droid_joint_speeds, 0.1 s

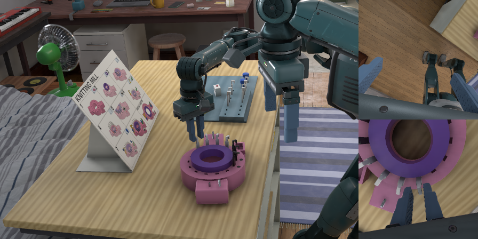R joints 80 35 -78 93 -98 97 -61, 492 -154 103, 0 0 -100, 88 47 0, 18. L joints 151 56 -121 93 -57 110 -145, 387 331 388, 0 0 -100, 0 -100 0, 110. Torso joints 385. Base. Camera 608 1077 800, -5 -89 -46, -99 11 -10

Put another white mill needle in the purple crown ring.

[0.05, 0.58, 0.13, 0.48, 0.19, 0.14, -0.49, 0.84, 0.00, -0.02, 0.00, 0.00, 0.01, 0.00, 0.01, 0.00, -0.001, 0.000, 0.000, 0.00]
